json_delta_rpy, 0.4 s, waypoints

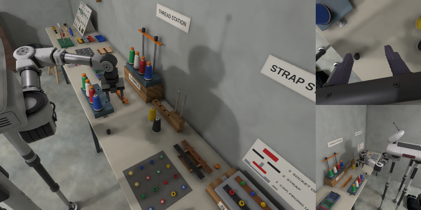R 594 157 193, 7 3 -100, 94 -33 5, 60. Base. Camera 345 -571 830, 45 60 -67, 84 -54 8

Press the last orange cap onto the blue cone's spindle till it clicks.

{"arm": {"position": {"x": 75.7, "y": -130.7, "z": -17.6}, "rotation": {"roll": 3.1, "pitch": -3.5, "yaw": -22.8}, "grip": 0.40}, "base": {"forward": -0.1, "left": 0.0, "turn_left": 0.0}}
